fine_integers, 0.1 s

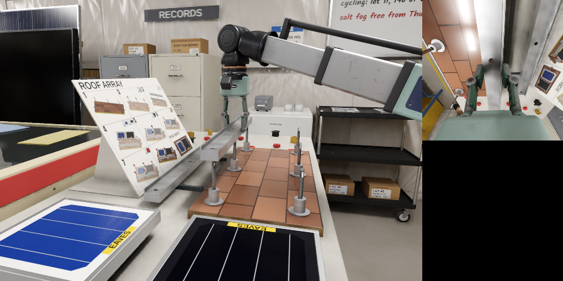R 82 676 1018, 1 -2 -100, -33 94 -2, 36. Base. Camera -613 271 1157, 80 56 -22, 57 -82 0
8243,67559,101765,-5335,30923,-281,3592,0,0,0

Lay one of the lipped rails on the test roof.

8329,67313,101412,-5330,30898,-405,2573,-15,-5,0
